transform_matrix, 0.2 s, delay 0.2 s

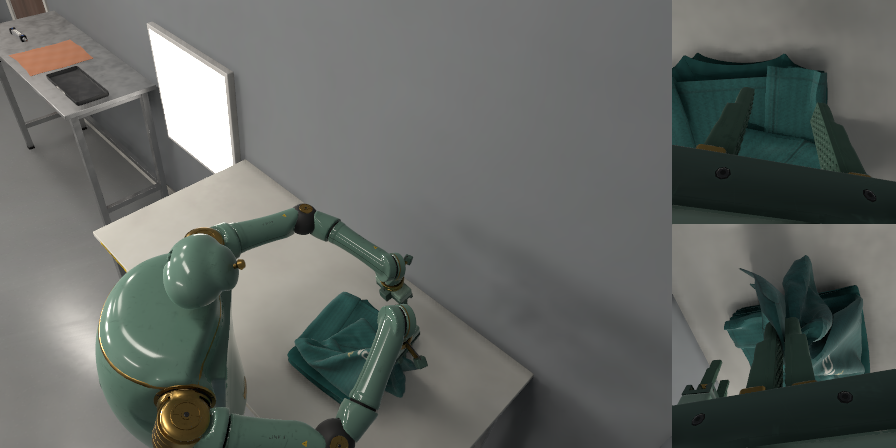R 555 -6 310, 21 17 -96, -72 -64 -27, 5. L 609 269 190, 25 17 -95, 56 -83 0, 51. Base. Camera 257 -762 1496, 10 72 -68, 99 -9 5
right matrix: 0.668 -0.715 0.205 0.555 -0.744 -0.645 0.175 -0.006 0.007 -0.269 -0.963 0.310; gripper: 0.005
left matrix: 0.791 0.557 0.253 0.609 0.532 -0.831 0.166 0.269 0.303 0.004 -0.953 0.190; gripper: 0.051
base: 0.000 0.000 0.000

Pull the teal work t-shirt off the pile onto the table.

right matrix: 0.677 -0.708 0.202 0.554 -0.736 -0.652 0.185 -0.001 0.000 -0.274 -0.962 0.310; gripper: 0.002
left matrix: 0.791 0.557 0.254 0.609 0.532 -0.831 0.166 0.269 0.303 0.004 -0.953 0.191
base: 0.000 0.001 -0.012
